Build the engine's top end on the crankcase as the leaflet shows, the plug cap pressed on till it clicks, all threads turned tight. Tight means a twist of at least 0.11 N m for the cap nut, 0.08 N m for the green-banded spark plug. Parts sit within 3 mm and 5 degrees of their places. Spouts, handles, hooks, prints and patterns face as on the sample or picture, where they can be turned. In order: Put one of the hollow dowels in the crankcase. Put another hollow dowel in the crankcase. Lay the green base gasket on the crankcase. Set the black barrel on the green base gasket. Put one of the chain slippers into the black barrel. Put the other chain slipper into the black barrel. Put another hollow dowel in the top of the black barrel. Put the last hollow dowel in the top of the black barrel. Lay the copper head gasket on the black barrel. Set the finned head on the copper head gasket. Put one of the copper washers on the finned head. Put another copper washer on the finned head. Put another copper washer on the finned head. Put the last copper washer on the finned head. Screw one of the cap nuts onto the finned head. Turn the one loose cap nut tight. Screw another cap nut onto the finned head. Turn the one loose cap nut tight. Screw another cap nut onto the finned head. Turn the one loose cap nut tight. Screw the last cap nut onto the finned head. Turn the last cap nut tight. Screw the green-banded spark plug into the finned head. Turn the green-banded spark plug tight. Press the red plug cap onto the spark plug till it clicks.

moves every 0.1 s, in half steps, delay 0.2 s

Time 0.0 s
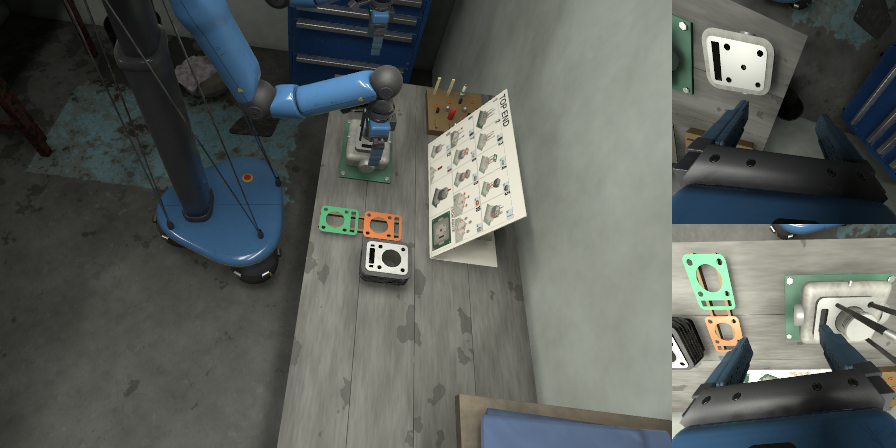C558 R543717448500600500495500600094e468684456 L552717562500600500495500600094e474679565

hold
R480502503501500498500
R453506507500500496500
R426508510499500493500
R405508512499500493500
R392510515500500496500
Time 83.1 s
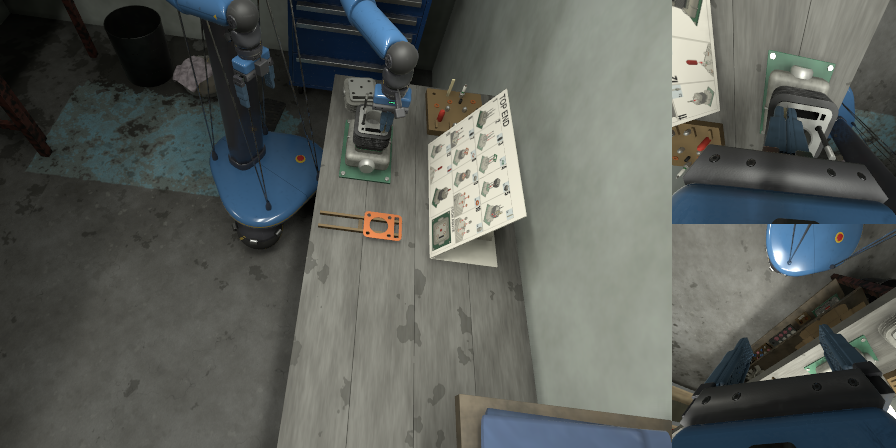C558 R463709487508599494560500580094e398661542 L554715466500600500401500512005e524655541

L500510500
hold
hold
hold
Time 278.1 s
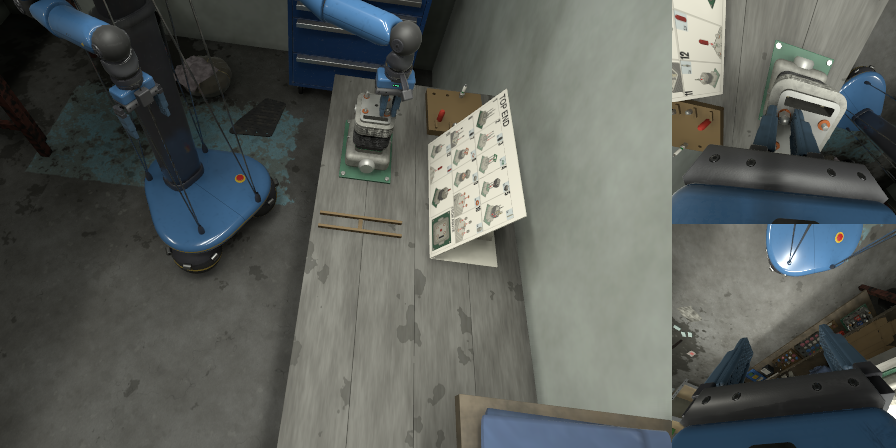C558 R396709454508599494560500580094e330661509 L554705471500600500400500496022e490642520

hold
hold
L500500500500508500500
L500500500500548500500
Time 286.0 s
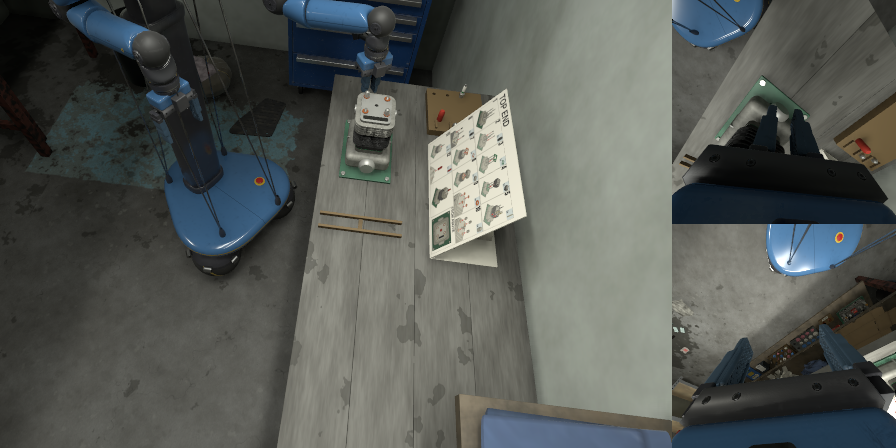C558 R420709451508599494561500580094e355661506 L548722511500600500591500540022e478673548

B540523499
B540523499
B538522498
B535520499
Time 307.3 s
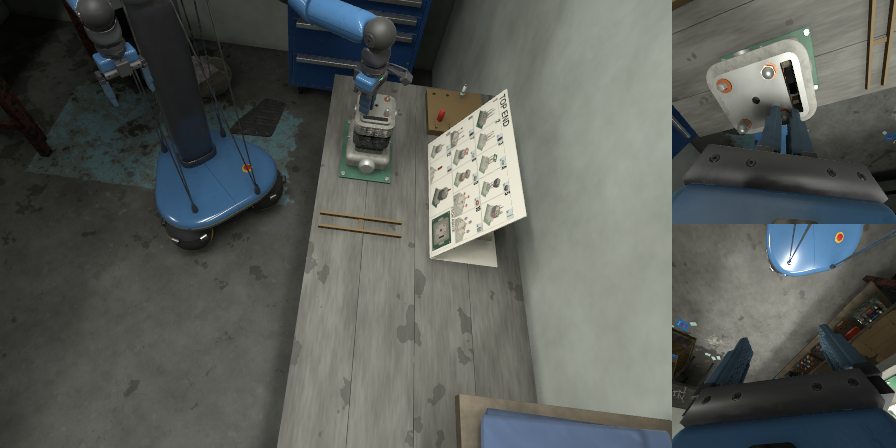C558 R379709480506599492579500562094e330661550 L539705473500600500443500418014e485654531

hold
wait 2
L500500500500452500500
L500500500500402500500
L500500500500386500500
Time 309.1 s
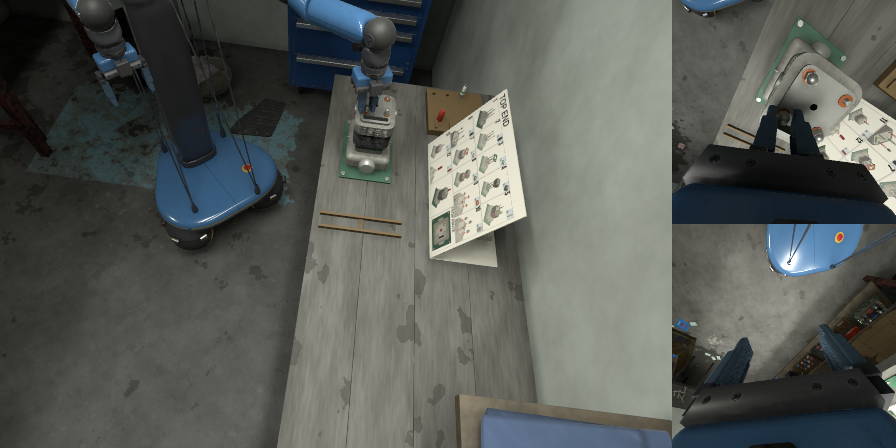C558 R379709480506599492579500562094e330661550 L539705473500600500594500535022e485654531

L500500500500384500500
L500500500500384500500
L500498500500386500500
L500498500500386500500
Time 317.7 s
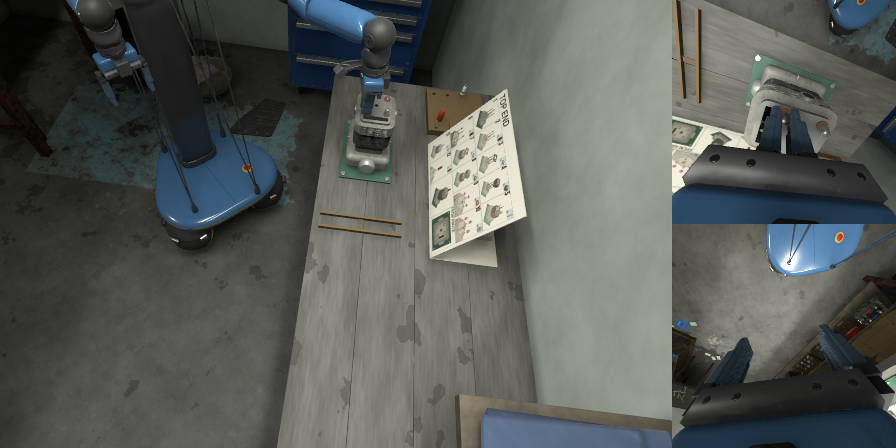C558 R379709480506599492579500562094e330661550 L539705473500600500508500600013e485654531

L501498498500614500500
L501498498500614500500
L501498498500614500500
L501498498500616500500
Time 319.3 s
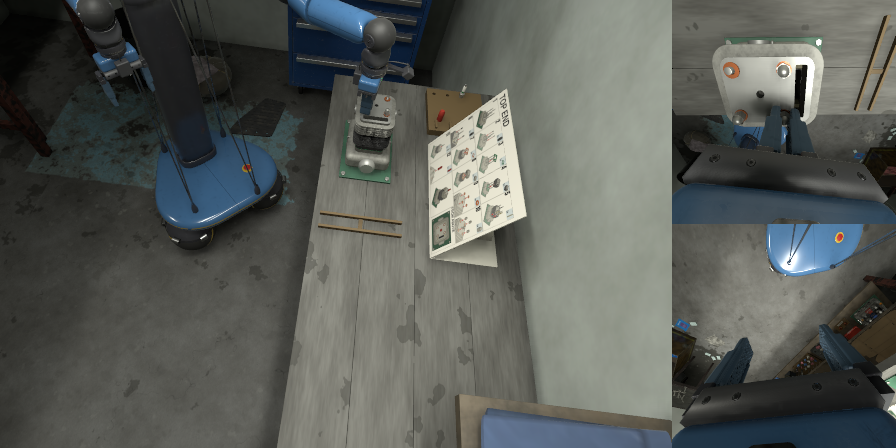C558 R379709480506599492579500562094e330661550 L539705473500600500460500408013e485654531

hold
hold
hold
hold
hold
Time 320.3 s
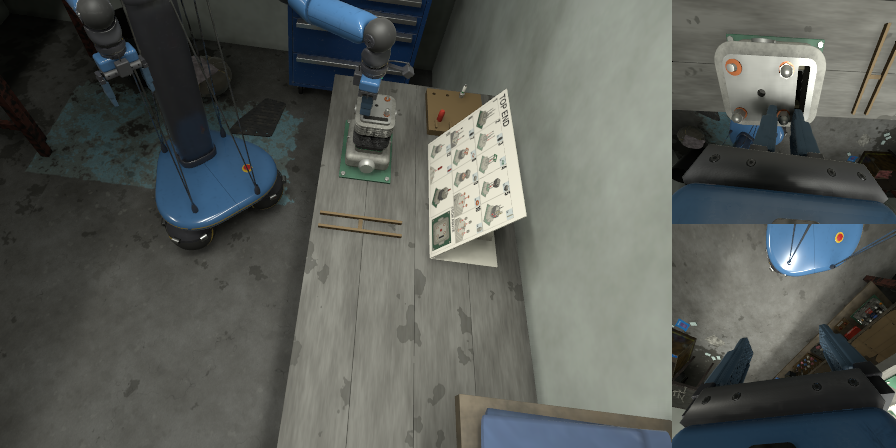C558 R379709480506599492579500562094e330661550 L539705473500600500486500401022e485653531

L500500500500386500500
L500498500500386500500
L500498500500384500500
L500500500500386500500
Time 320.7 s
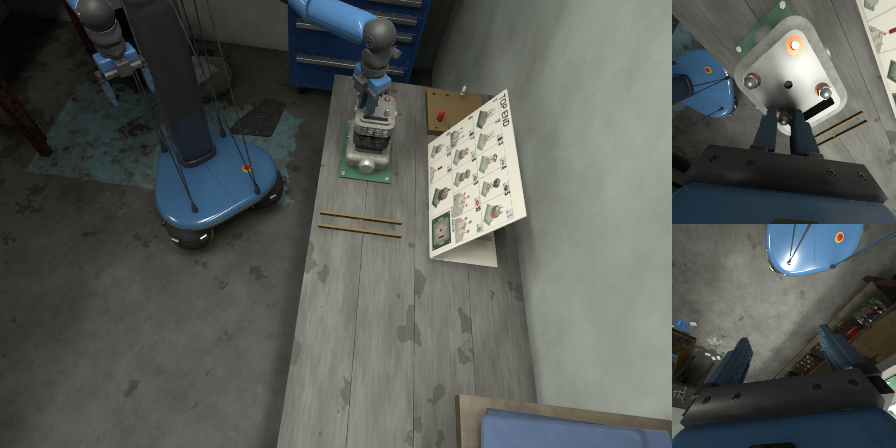C558 R379709480506599492579500562094e330661550 L539705473500600500567500425022e485654531

L500500500500386500500
L498500499500386500500
L498500499500386500500
L500500500500386500500
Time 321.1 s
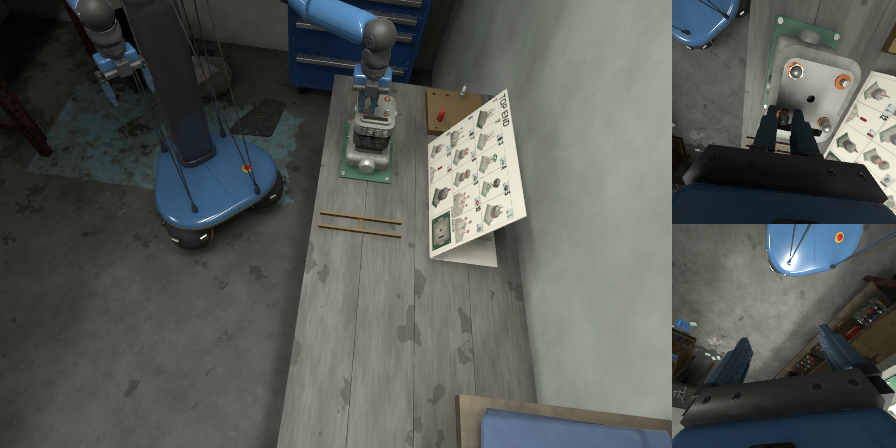C558 R379709480506599492579500562094e330661550 L539705473500600500600500503022e485653531

L500498500500384500500
L500498500500384500500
L499500502500386500500
L499500502500386500500
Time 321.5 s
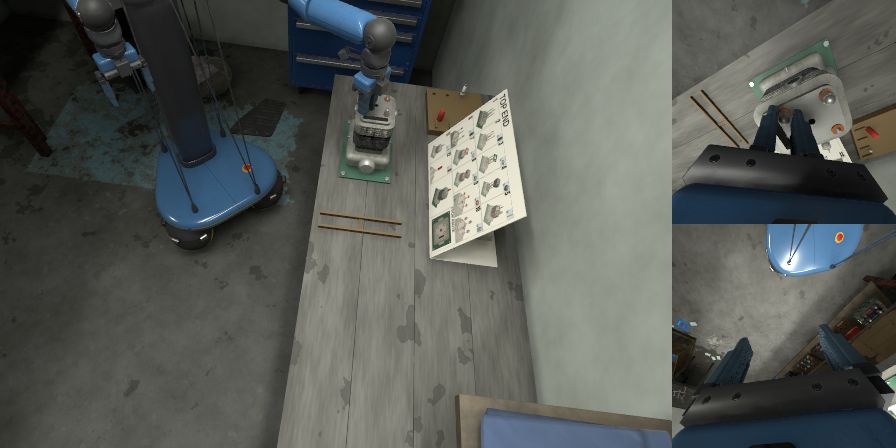C558 R379709480506599492579500562094e330661550 L539705473500600500561500579022e485653531

L500500500500386500500
L500498500500386500500
L500498500500386500500
L500500500500386500500
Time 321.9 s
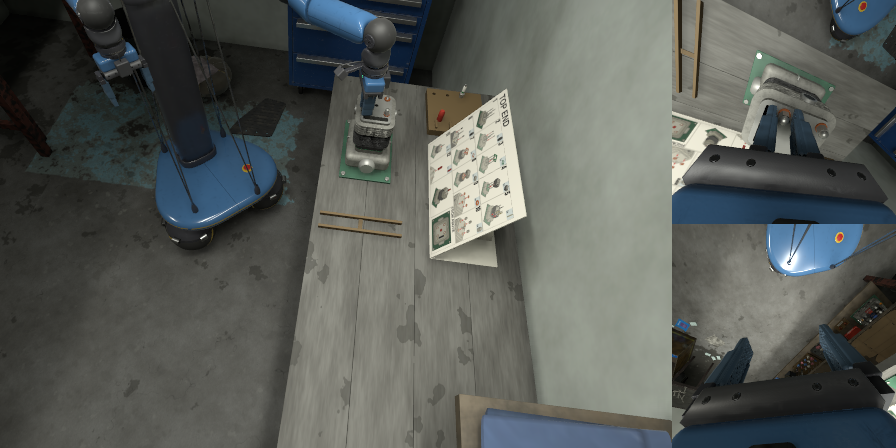C558 R379709480506599492579500562094e330661550 L539705473500600500479500598022e485653531

L500500500500386500500
L500500500500386500500
L500500500501392498478
L500500500501434498500
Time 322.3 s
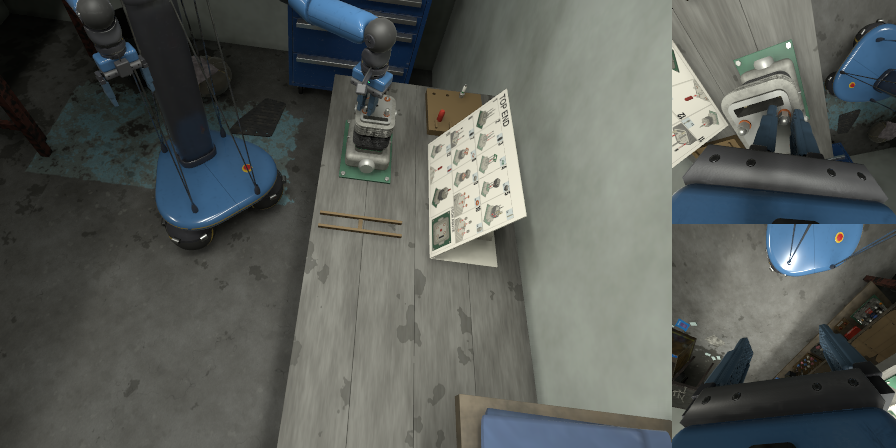C558 R379709480506599492579500562094e330661550 L539705473499600500412499547022e485653531

L500498500500478500500
hold
hold
hold
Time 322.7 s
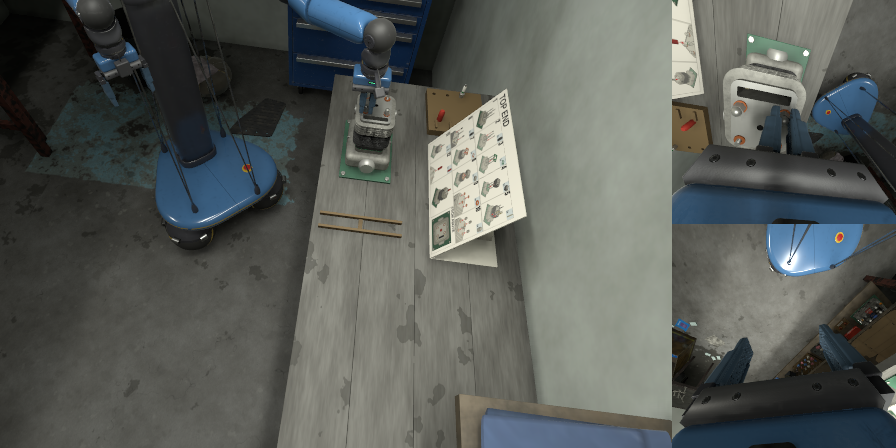C558 R379709480506599492579500562094e330661550 L539705473500600501400500509013e485653531

L500498500500508500500
L500498500500548500500
L500498500500590500500
L500498500500610500500
L500498500500614500500
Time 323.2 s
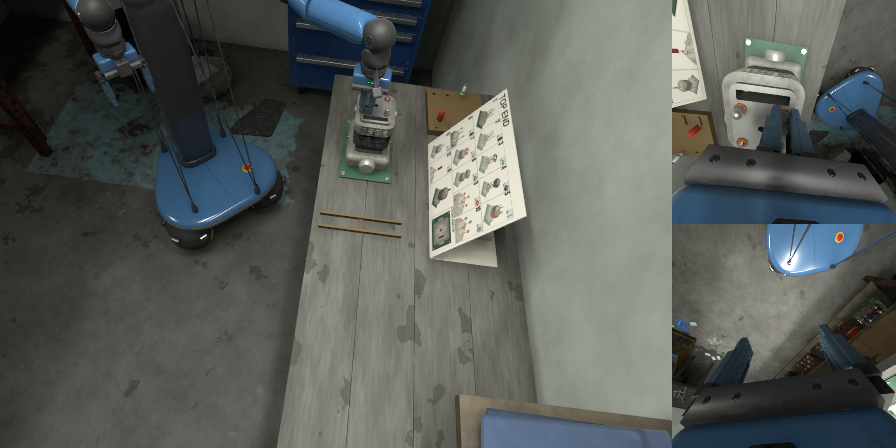C558 R379709480506599492579500562094e330661550 L539705473500600501403500524013e485653531

L500498500500614500500
L502498501499614502500
L502498501499616502500
L502498501500616500500
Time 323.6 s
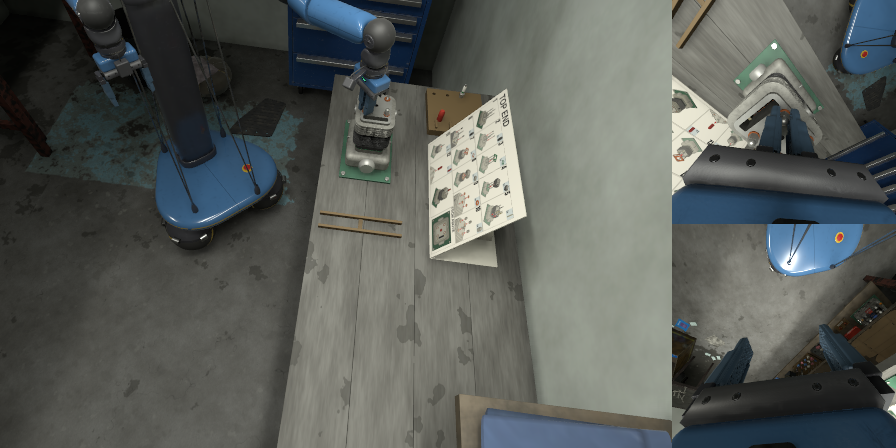C558 R379709480506599492579500562094e330661550 L539705473500600501454500589013e485654531

L500498500500614500500
L501498498500614500500
L501498498500614500500
L501498498500614500500
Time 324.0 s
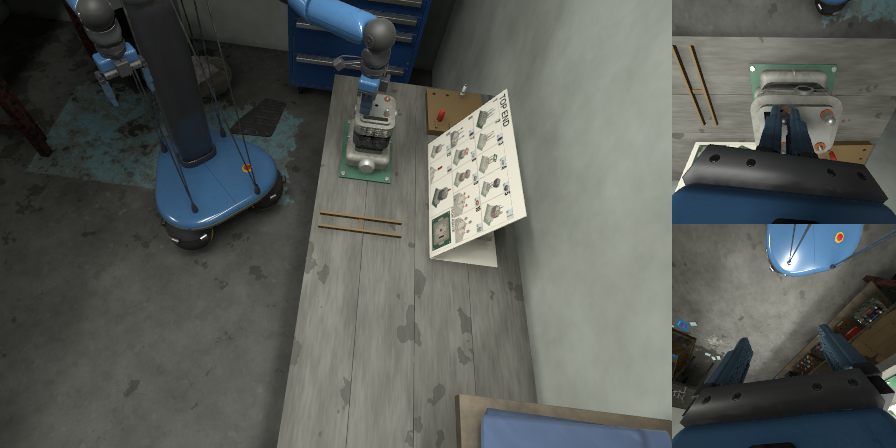C558 R379709480506599492579500562094e330661550 L539705473500600500539500592013e485654531

L501498498500616500500
L501498498500614500500
L501498498500614500500
L501498498500616500500
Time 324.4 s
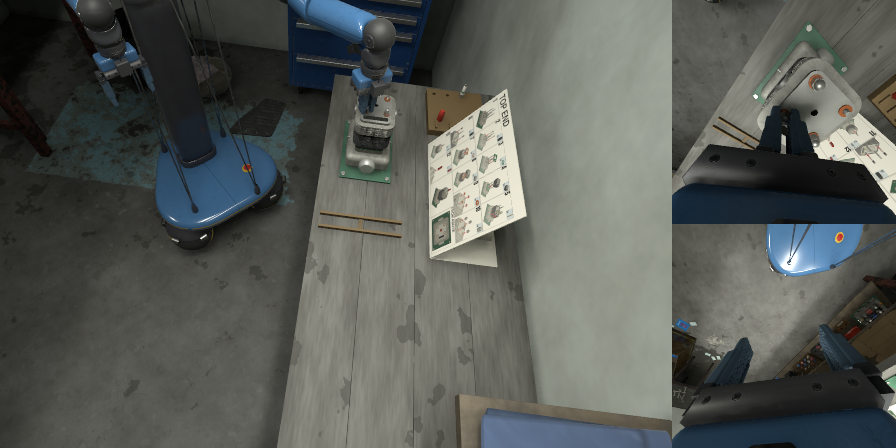C558 R379709480506599492579500562094e330661550 L539705473500600500596500529013e485654531

L500498500500616500500
L500498500500614500500
L498498499500614500500
L498498499500614500500
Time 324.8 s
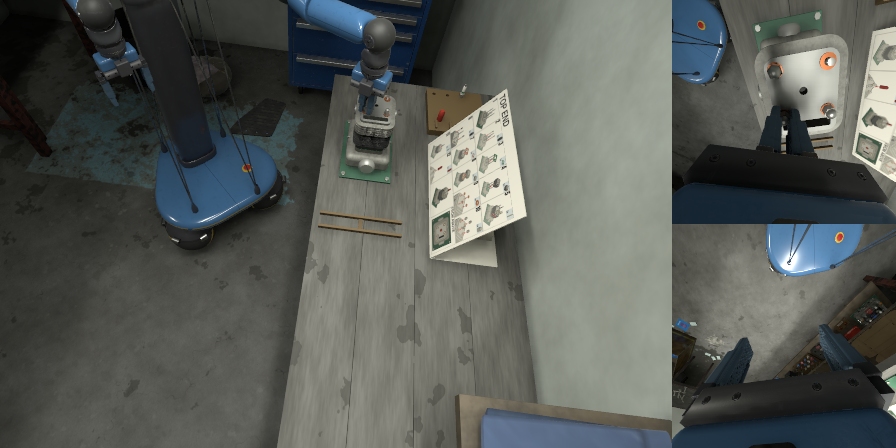C558 R379709480506599492579500562094e330661550 L539705473500600500584500446013e485654531

L498498499502614501500
L498498499502614501500
L498498499500616500500
L500498500500608500500
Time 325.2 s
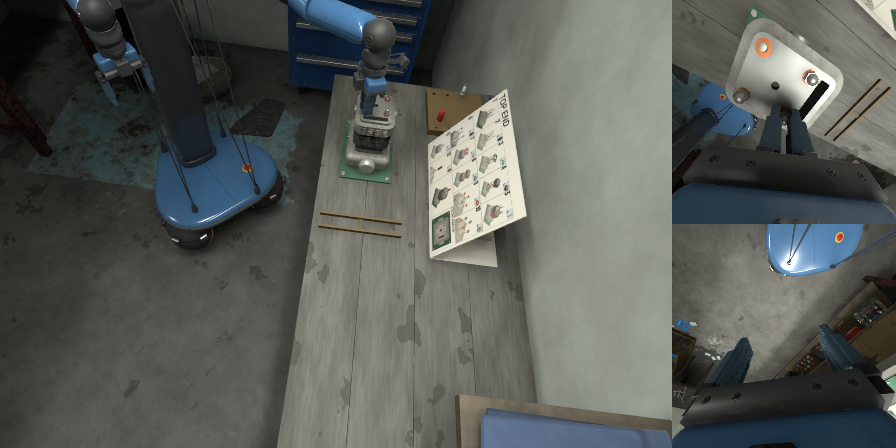C558 R380709480506599492579500562094e330661550 L539705473500600500513500401013e485654531

L500498500500568500500
hold
hold
hold
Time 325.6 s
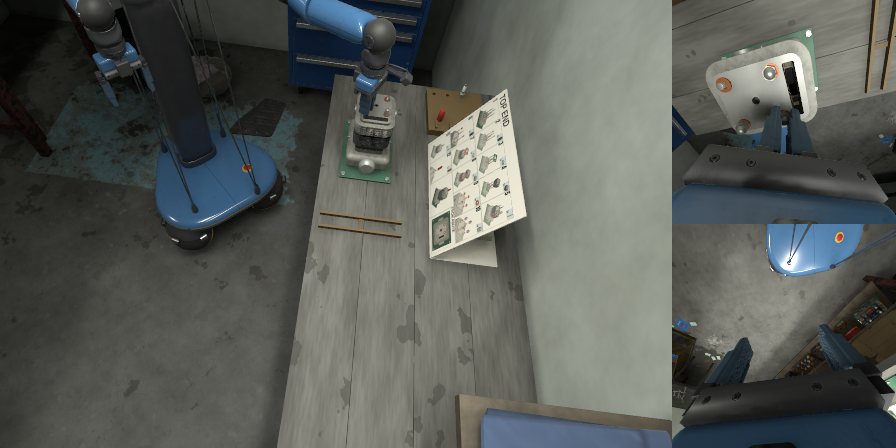C558 R379709480506599492579500562094e330661550 L539705473500600500445500416013e485654531

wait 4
L500498500500502500510
L500498500500502500509
hold
hold
hold
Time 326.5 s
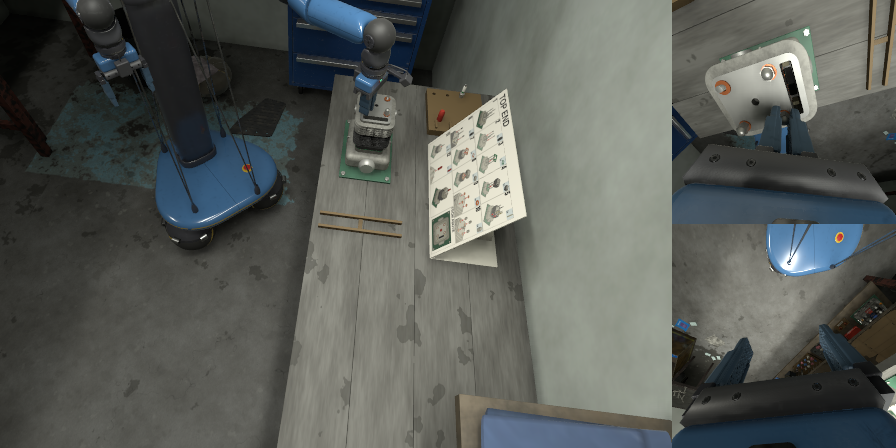C558 R379709480506599492579500562094e330661550 L539705473500600500444500417013e485654531

hold
L499500502500480500500
L499498502500442500500
L500498500500418500500
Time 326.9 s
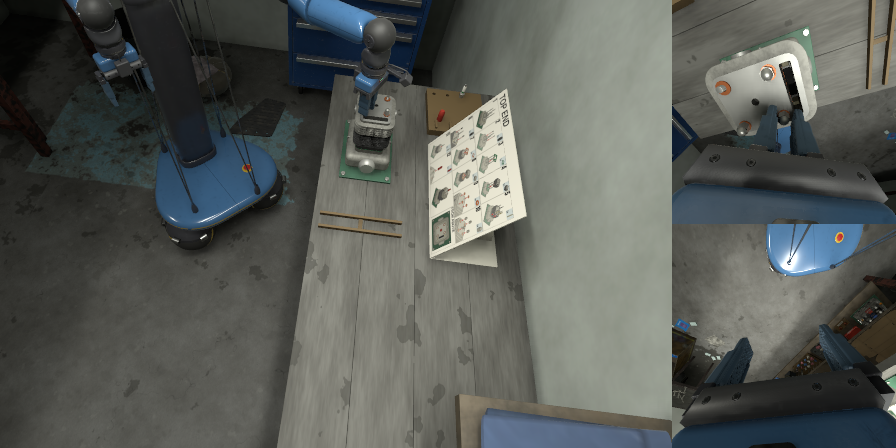C558 R379709480506599492579500562094e330661550 L539705473500600500445500417022e485654531

L500500500500410500500
L500500500500408500500
L500500500500408500500
L500500500500430500500
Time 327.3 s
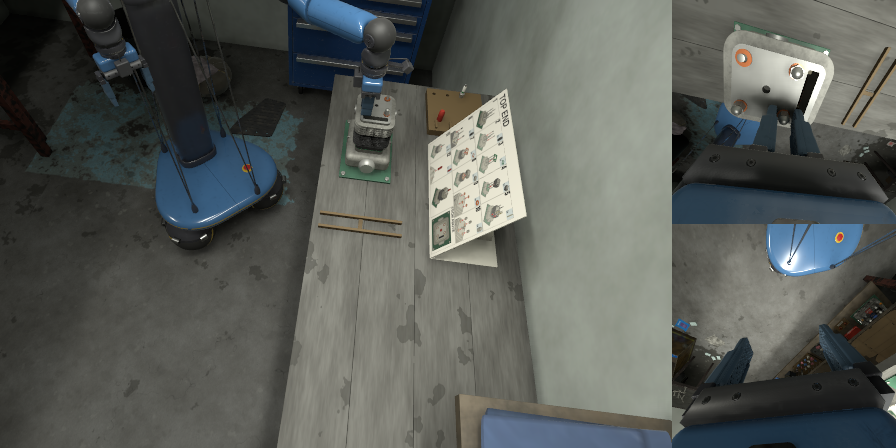C558 R379709480506599492579500562094e330661550 L539705473500600500503500400022e485654531

L500500500500466500500
hold
hold
L499498502500502500478
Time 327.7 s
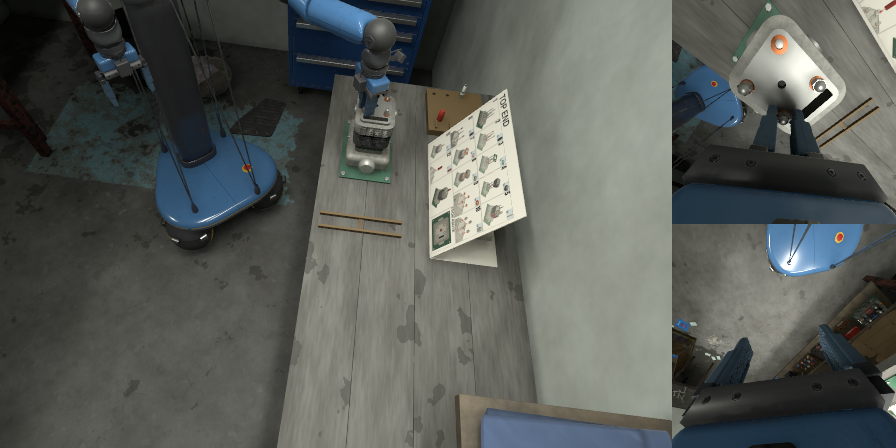C558 R379709480506599492579500562094e330661550 L539705473500600500543500410022e485653531

hold
L500500500
hold
hold
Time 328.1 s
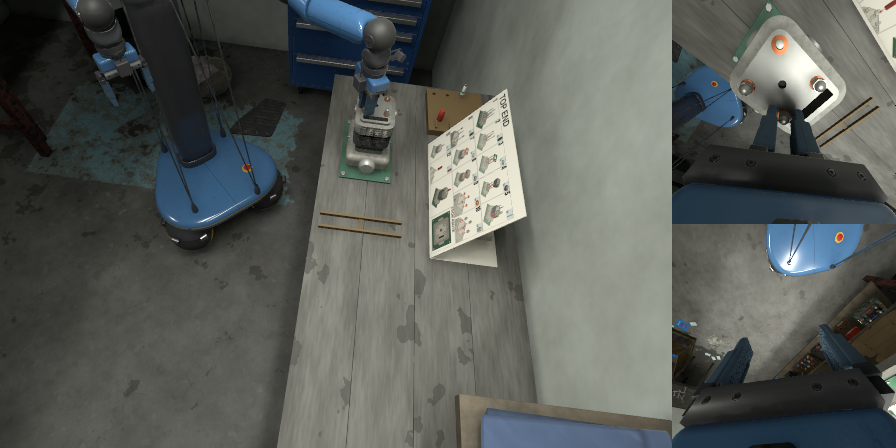C558 R379709480506599492579500562094e330661550 L539705473500600500542500409022e485654531

hold
L500498500500518500500
L500498500500552500500
L500498500500574500500
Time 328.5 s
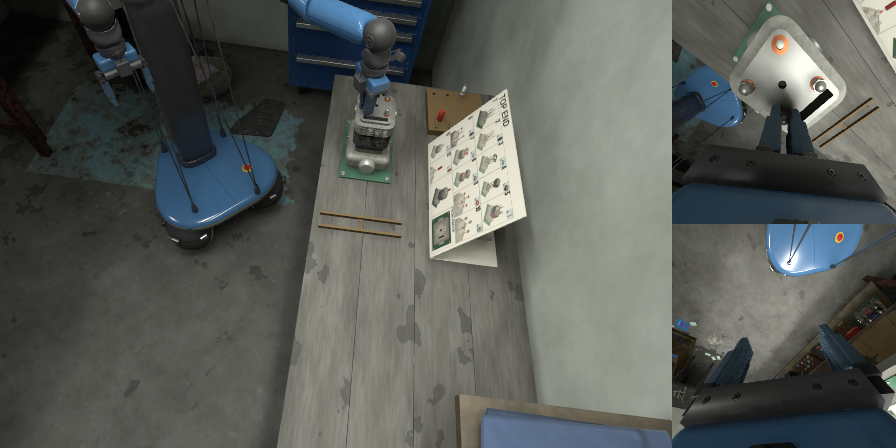C558 R379709480506599492579500562094e330661550 L539705473500600500541500409013e485653531

L500500500500582500500
L498500499500564500500
L498500499500532500500
hold
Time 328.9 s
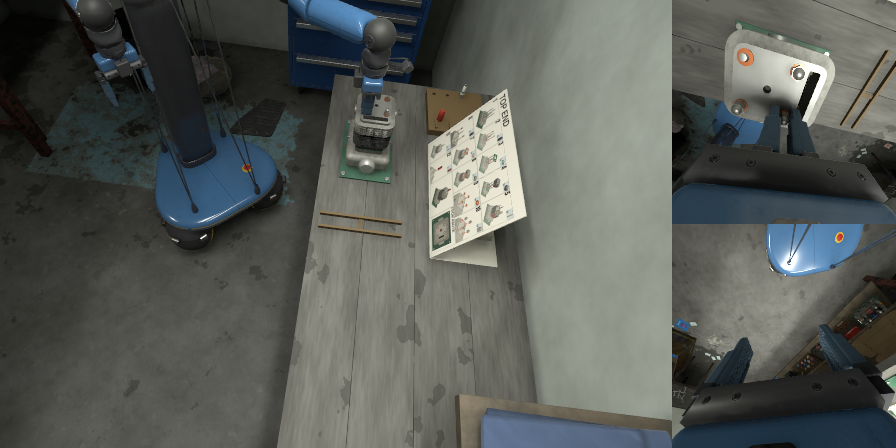C558 R379709480506599492579500562094e330661550 L539705473500600500491500400015e485653531

hold
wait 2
L500498500499500502510
L500498500499500502507
hold
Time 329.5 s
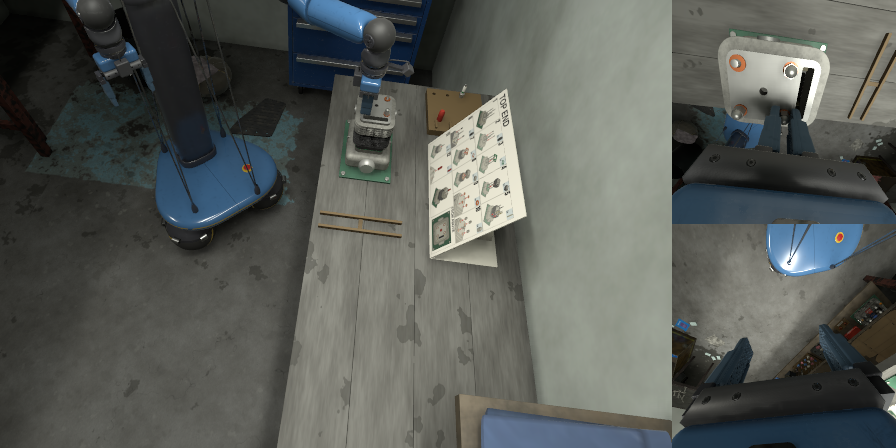C558 R379709480506599492579500562094e330661550 L539705473500600500483500402015e485654531

hold
hold
hold
hold
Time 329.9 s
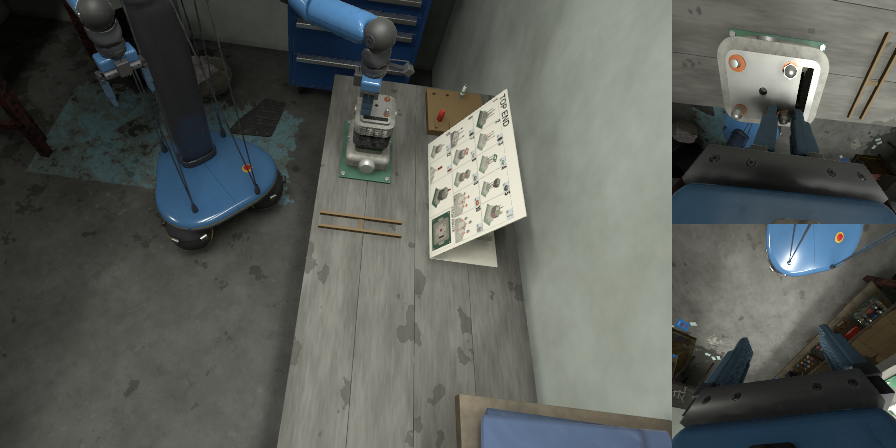C558 R379709480506599492579500562094e330661550 L539705473500600500483500402022e485653531

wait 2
L501476503501498498500
L502454508503492499500
L510456524504472500500
L518474543506450501500
L520490556506440501500
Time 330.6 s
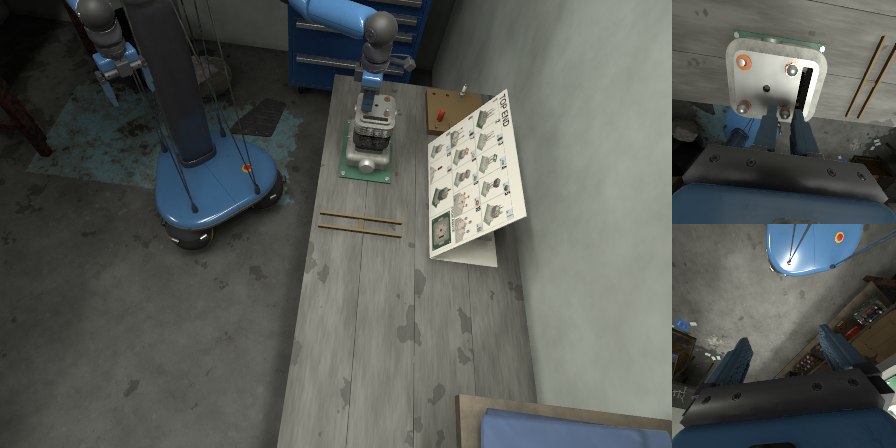C558 R379709480506599492579500562094e330661550 L540700474500600501485501401022e485653531

L522498560506438501500
L523506558505436503500
L522512557504436502500
L520518556502436501500
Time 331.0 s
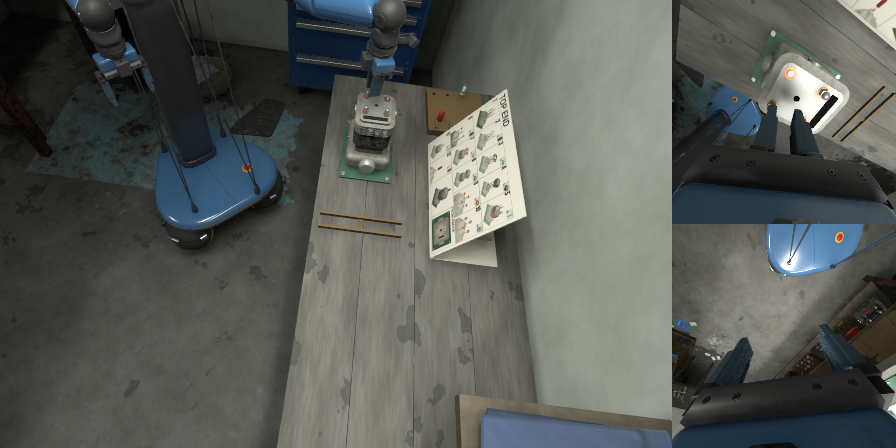C558 R379709480506599492579500562094e330661550 L544696485498600505527505404022e487654535

L519522553502438501500
L520526552502438501500
L520528552500436500500
L519528549498436499500
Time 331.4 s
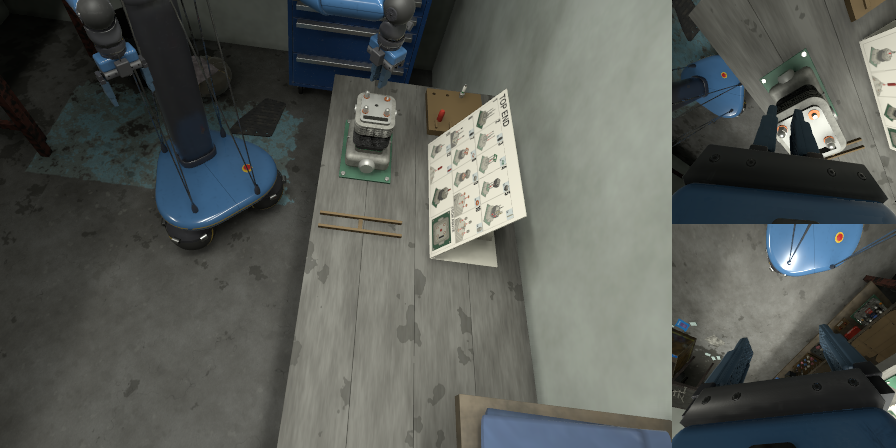C558 R379709480506599492579500562094e330661550 L549700497494600505569507428022e489656541

L520530547499436497500
L518532546501438498500
L519532544501438498500
L518530543501436498500
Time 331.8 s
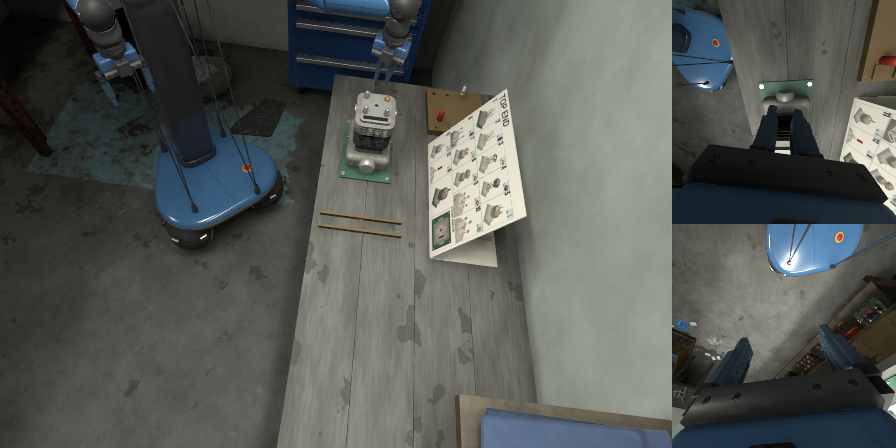C558 R379709480506599492579500562094e330661550 L553707508493600501595507470022e489659548

L518530543500436496500
L518530542500438496500
L518528542502438496500
L518526543504436497500
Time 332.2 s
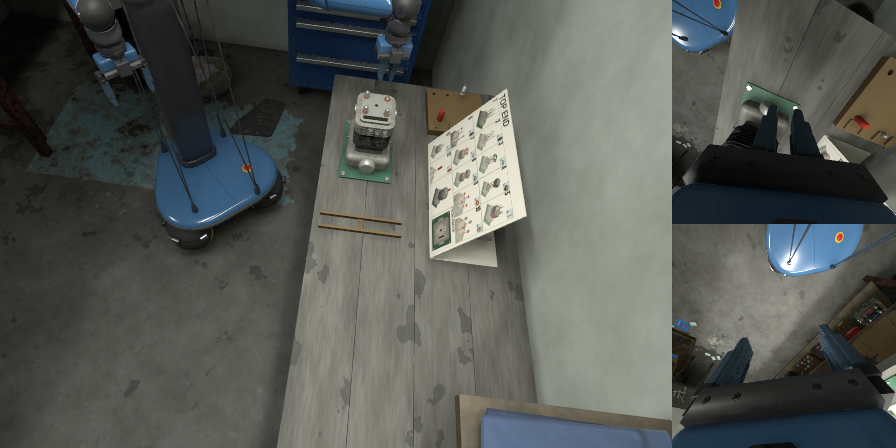C558 R379709480506599492579500562094e330661550 L558714518495600499598505518022e489661553

L518526543502436496500
L519526544501436498500
L519526544503436499500
L519524544503438499500
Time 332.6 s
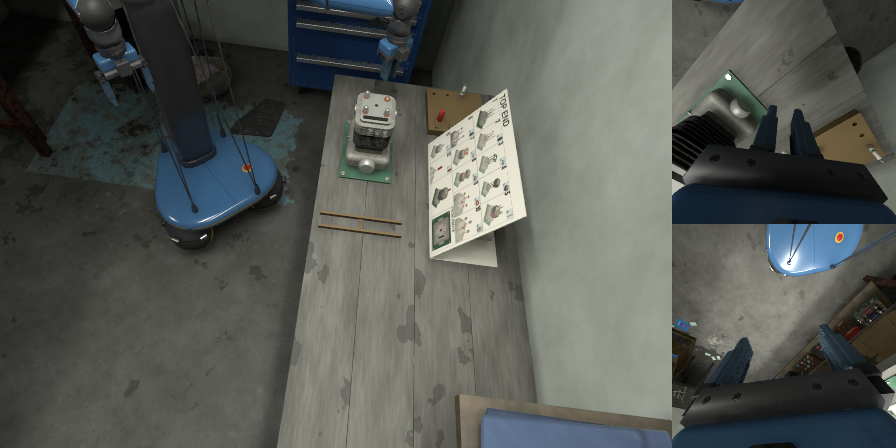C558 R379709480506599492579500562094e330661550 L562720527498600498579502562022e488662557

L519522544503440499500
L514518537501450498500
L511514526501464498500
L503508515503480499500
